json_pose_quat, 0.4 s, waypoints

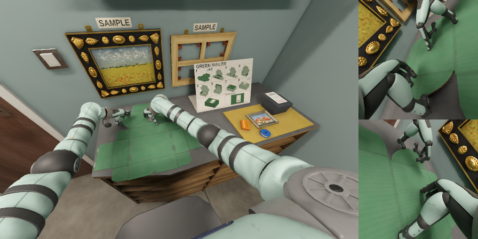R 628 -16 10, 0 -1 -100, 82 57 -1, 63, tips 10 -12 102, 13 91 103, 5 36 62. L 668 129 11, 9 -11 -99, -62 77 -14, 28, tips 13 -11 90, 13 -67 91, 5 -37 62. Base. Head -18 44. Camera 103 -22 564, 64 -22 -74, -31 -95 2
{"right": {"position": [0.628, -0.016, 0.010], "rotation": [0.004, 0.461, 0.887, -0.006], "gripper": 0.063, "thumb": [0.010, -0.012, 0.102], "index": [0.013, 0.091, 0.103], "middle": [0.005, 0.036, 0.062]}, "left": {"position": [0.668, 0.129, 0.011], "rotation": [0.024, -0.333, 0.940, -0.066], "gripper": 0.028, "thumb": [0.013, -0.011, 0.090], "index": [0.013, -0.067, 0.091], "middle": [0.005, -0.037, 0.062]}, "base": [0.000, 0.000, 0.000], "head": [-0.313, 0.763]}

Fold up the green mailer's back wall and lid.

{"right": {"position": [0.626, -0.018, -0.006], "rotation": [0.001, 0.464, 0.886, 0.002], "gripper": 0.047, "thumb": [0.017, -0.004, 0.104], "index": [0.017, 0.092, 0.102]}, "left": {"position": [0.670, 0.120, 0.018], "rotation": [0.023, -0.340, 0.938, -0.066], "gripper": 0.024, "thumb": [0.016, -0.015, 0.088]}, "head": [-0.308, 0.764]}
